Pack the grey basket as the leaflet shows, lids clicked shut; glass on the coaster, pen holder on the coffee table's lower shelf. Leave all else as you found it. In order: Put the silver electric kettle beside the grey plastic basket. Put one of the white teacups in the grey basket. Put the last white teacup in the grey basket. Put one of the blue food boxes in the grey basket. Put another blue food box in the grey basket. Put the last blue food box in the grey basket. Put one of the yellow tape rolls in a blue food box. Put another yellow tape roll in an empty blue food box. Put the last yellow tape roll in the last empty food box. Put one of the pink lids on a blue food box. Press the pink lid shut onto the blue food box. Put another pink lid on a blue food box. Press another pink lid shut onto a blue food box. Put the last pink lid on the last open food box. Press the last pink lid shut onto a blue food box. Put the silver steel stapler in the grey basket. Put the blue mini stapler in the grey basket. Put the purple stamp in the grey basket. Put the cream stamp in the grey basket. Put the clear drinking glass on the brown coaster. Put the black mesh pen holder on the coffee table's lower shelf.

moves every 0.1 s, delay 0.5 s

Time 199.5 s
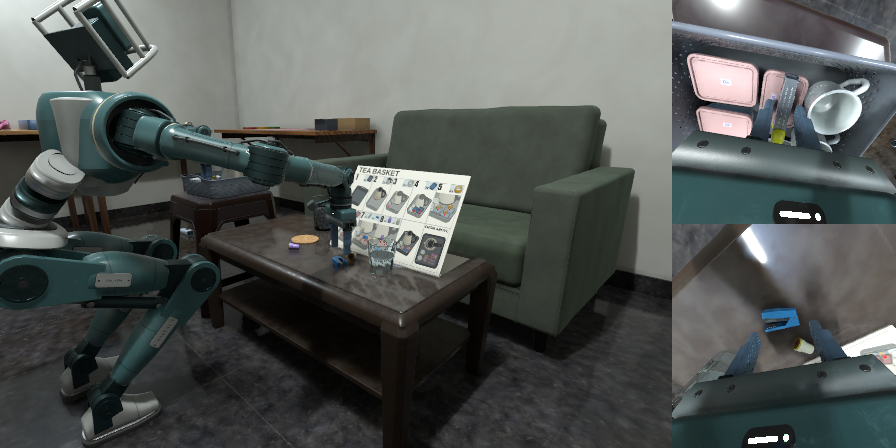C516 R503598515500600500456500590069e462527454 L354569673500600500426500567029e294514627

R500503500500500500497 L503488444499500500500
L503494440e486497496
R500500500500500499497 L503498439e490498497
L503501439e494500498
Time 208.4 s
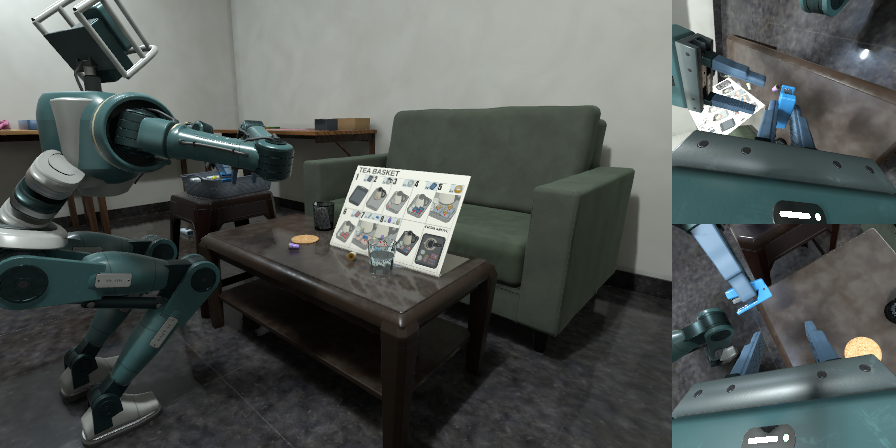C516 R423555566474579556591501542057e463525466 L406551576551571452448570549018e307522627

R522524489488539506497e498507516 L475496554503463517500
R521524489489539508500e497510513 L475498551499463518500
R520524489491539509497 L474499551497462518500
R520525488492539510500 L473501552495462517500
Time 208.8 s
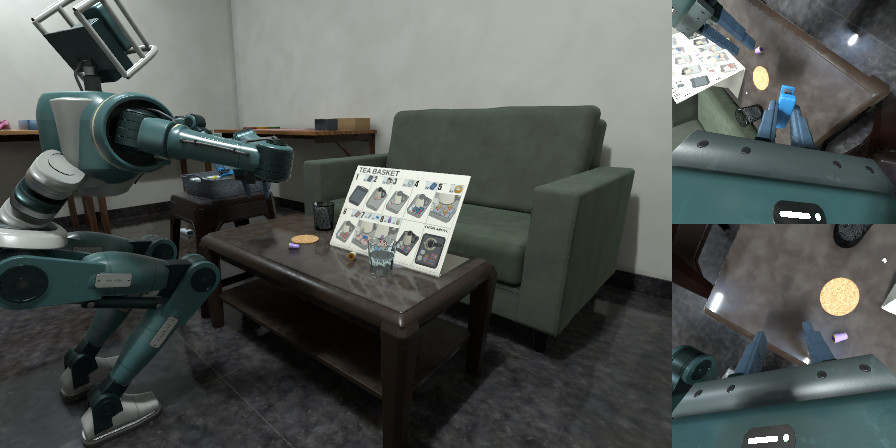C516 R436567561507589545599501484051e463527469 L398548596553581476425558532018e297515627

R521527489494538511497 L473505552493463516500
R521527490496535511500 L473512551491467514500
R521527490497532510497 L474521549491472511500
R518522492499524507500 L480531540494481507500e503507500
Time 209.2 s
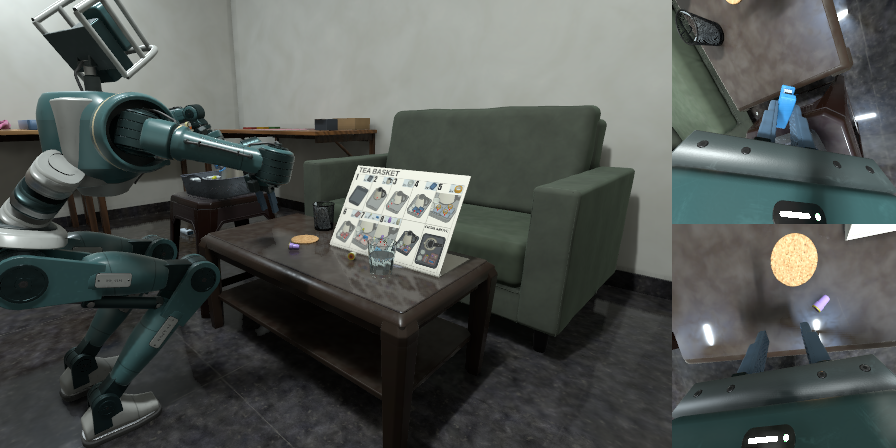C516 R445578556518596520572501431045e462530475 L387547620534594504407534485018e294508627

R513517495500515505500 L487537528497491503500e502509501
R508509497500508502500 L494533516
L498525507
L500514502
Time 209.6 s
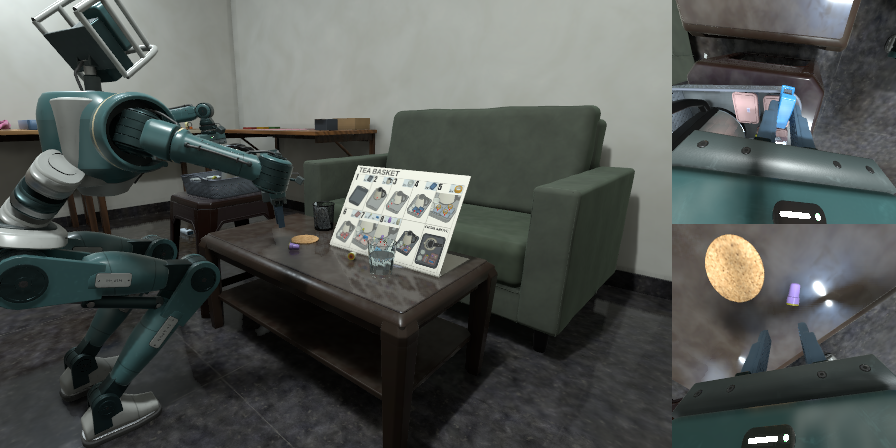C516 R454589551508600502523501403039e461535476 L375549643507600505425509434018e297506627

hold
hold
hold
hold
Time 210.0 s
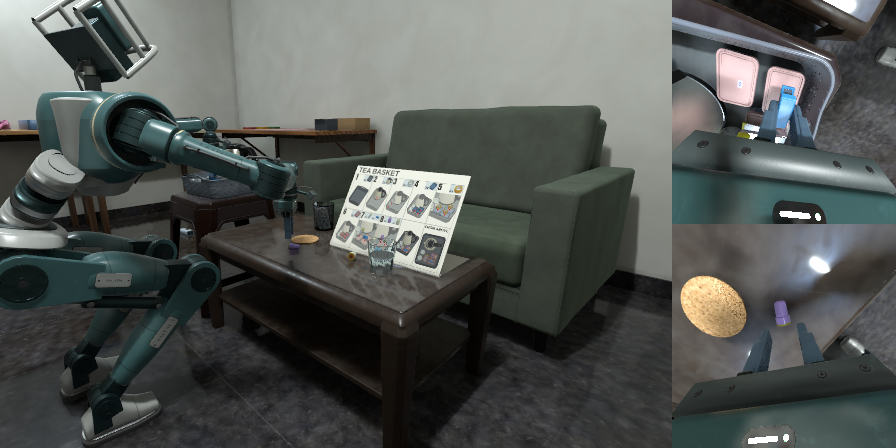C516 R460597549500600500496500400036e460538474 L368563656500600499438499421018e298510627

hold
L500502500
L500504499
L500506499
L500506500
L500505500
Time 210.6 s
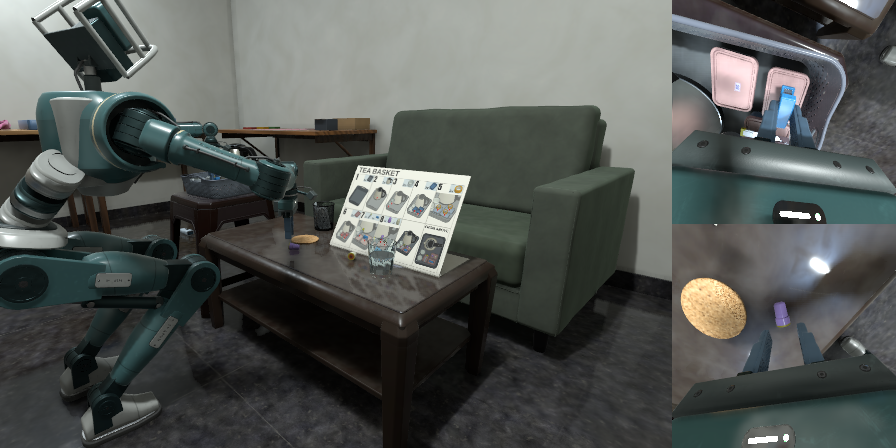C516 R461597549500600500496500400036e460538474 L368567657500600500438500422018e298512627

L500504500
L500504500
L500503500
L501502500
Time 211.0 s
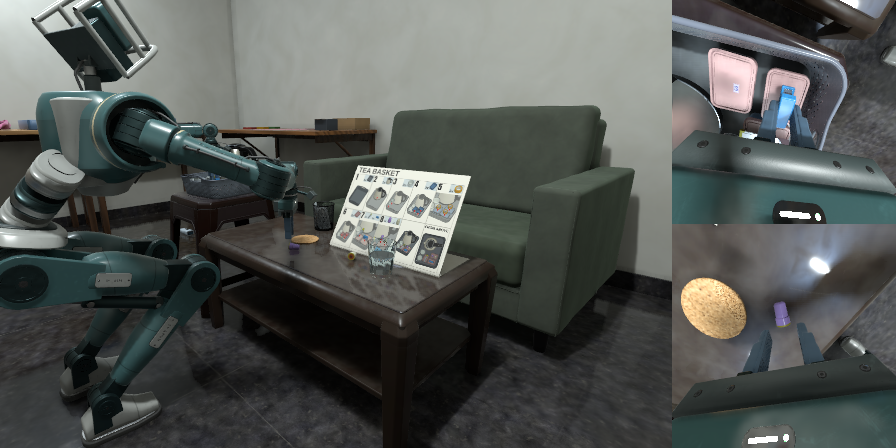C516 R461597549500600500496500400036e460538474 L368568656500600500438500422018e298512627

L501503500501500500500
L500503500
L500500500
hold
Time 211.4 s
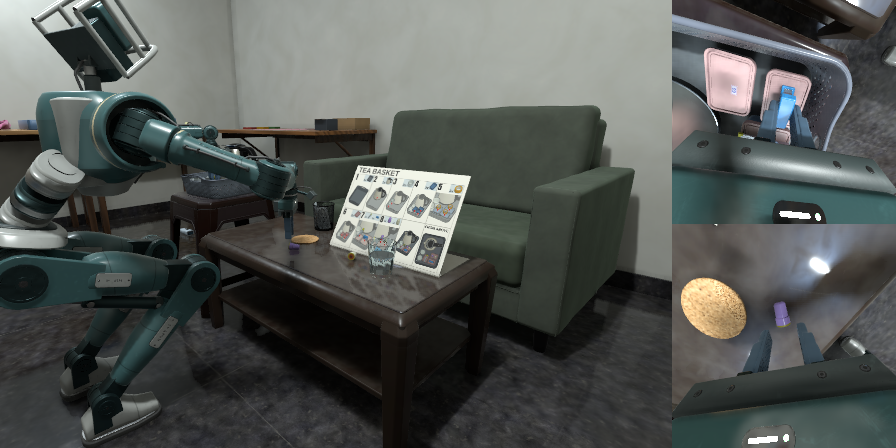C516 R461597549500600500496500400036e460538474 L368570656500600500438500422018e298513627

hold
hold
hold
hold
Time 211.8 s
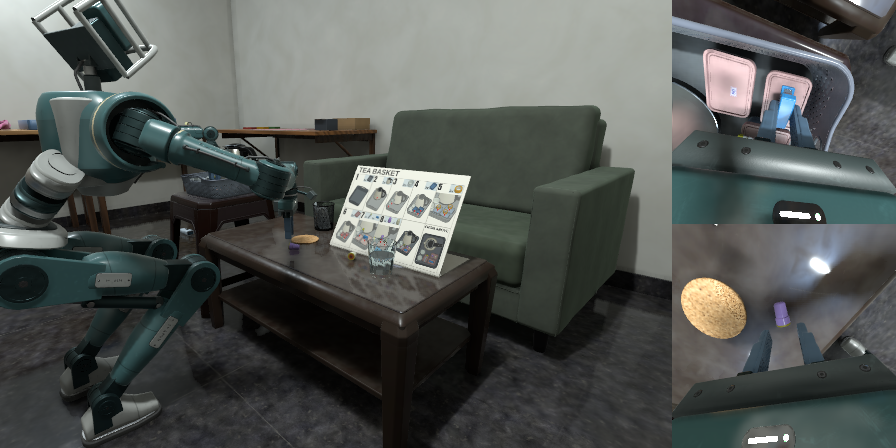C516 R461597549500600500496500400036e460538474 L368571656500600500438500422018e298513627

L499500500500500500511
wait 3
R500502500 L500497500
R500508500500501500500 L500487500
R499514500 L500476497
R499519501500501500500 L498471488500501500500
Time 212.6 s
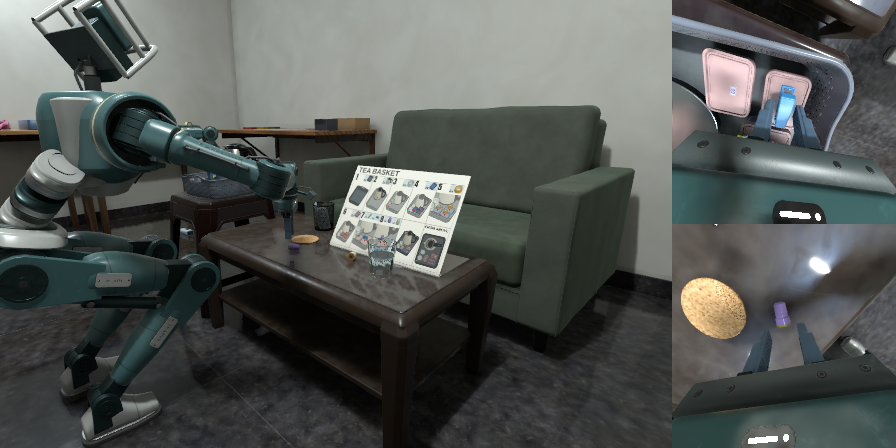C516 R461597549500600500496500400036e460538474 L368571656500600500438500422029e298513627

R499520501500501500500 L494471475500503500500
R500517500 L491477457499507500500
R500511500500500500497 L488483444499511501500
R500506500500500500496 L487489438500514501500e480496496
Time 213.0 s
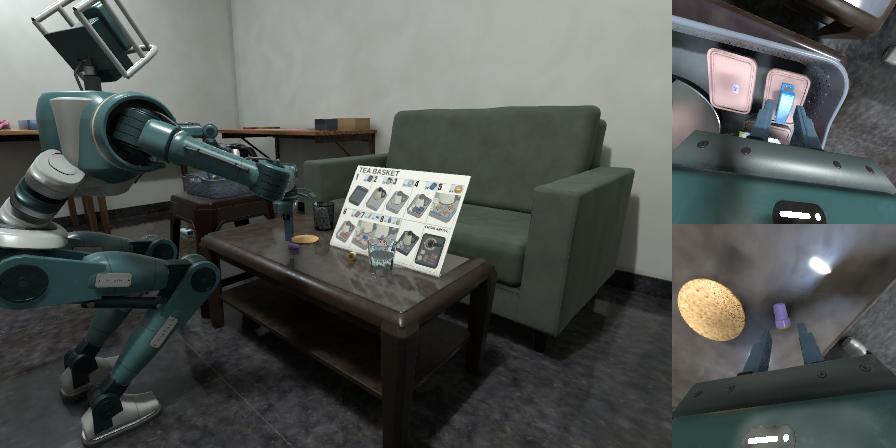C516 R461599549500600500495500400036e459539474 L368567656500600500438501422029e298513627

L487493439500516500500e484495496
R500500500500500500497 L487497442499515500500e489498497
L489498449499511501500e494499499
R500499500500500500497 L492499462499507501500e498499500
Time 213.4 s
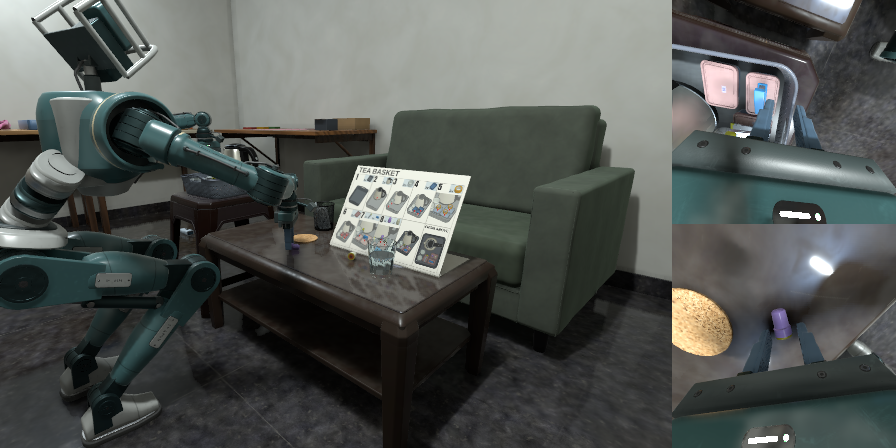C516 R460607549500600500494500400036e458542475 L365556642501600500432500427029e293509627

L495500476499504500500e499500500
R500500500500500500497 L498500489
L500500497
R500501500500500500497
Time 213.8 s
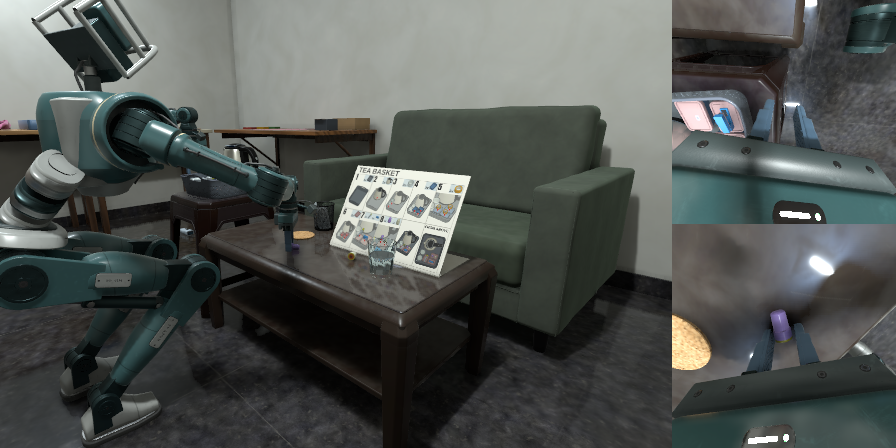C516 R460608549500600500494500400029e458542475 L359553616500600501418501443029e285508625

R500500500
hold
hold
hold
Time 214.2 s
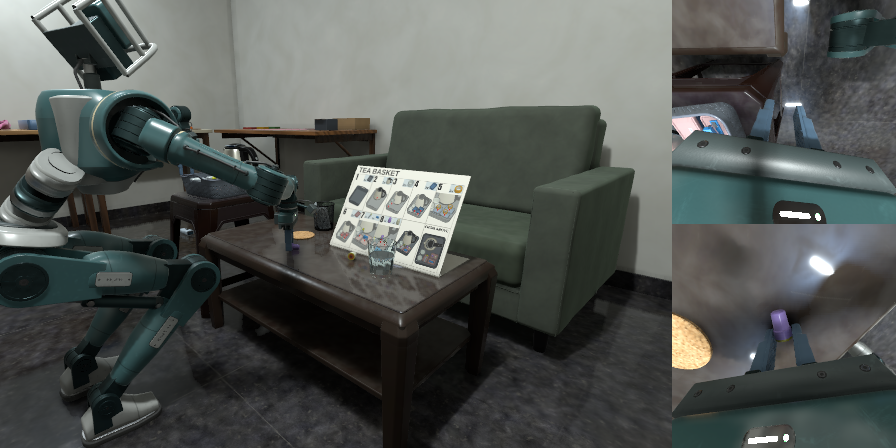C516 R460608549500600500494500400023e458542475 L358552607500600501415501448029e285507625

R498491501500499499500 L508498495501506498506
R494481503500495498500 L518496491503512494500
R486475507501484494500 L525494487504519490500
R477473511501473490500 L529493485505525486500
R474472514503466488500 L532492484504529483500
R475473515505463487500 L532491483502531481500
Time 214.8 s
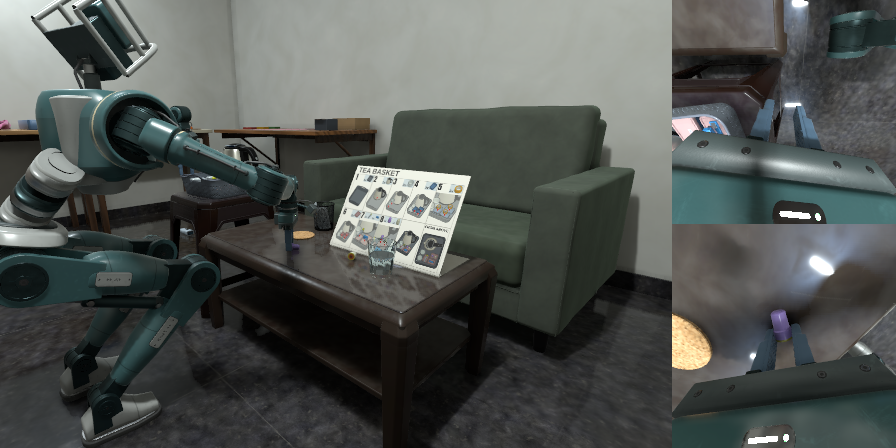C516 R460608549500600500494500400022e458542475 L358552607501600500414501449029e285508625

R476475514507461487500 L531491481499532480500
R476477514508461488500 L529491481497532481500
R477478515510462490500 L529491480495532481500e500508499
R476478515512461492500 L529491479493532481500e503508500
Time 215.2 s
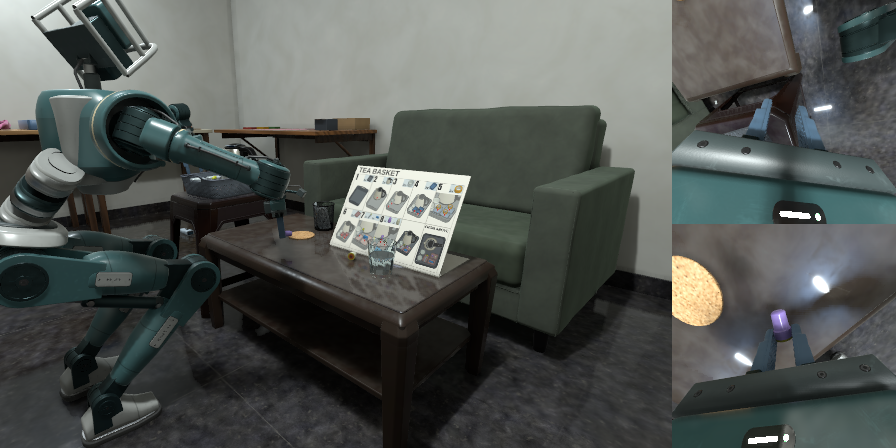C516 R453596553511599503524501403022e459538477 L370550601519598504404519479035e290508626

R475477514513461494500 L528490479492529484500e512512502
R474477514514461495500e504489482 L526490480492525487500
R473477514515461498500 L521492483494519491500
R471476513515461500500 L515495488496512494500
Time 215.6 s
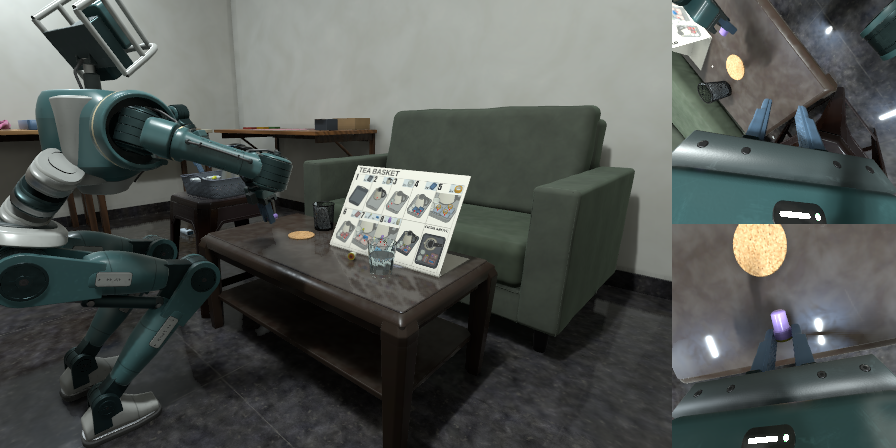C516 R442585559522594525575500433022e460534478 L383545593544589486415547524035e289511626

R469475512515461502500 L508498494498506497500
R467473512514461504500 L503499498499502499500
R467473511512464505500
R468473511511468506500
